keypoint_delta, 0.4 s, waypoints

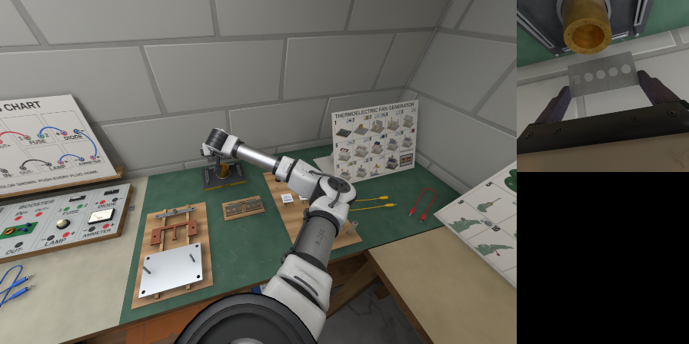R -167 493 642, -20 70 68, -96 0 -28, 107. Base. Camera 592, 0 69 72, 100 0 0

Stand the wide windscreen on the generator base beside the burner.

R501522500492499498509499503
